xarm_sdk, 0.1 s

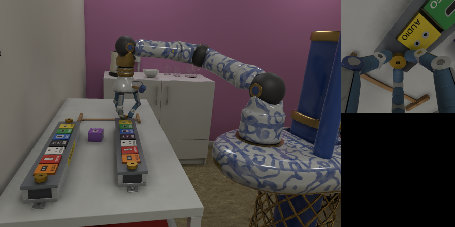R 490 -242 921, 0 -1 -100, 100 8 0, 23, tips 0 -19 147, 17 10 147, -18 10 147. Base. Camera 601 731 1214, -28 -92 -28, -96 27 6
arm.set_servo_cartesian([490.2, -242.1, 921.5, -179.7, 0.5, 94.9])
arm.set_gripper_position(139)
arm.move_thumb(0.0, -18.9, 146.6)
arm.move_index(16.6, 9.9, 146.6)
arm.move_middle(-17.9, 10.2, 146.5)
base.move(0.0, 0.0, 0.0)

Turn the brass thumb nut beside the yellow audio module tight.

arm.set_servo_cartesian([490.3, -242.2, 921.4, -180.0, 0.6, 66.9])
arm.set_gripper_position(40)
arm.move_thumb(0.0, -15.8, 146.2)
arm.move_index(14.0, 8.1, 146.2)
arm.move_middle(-16.1, 9.2, 146.6)
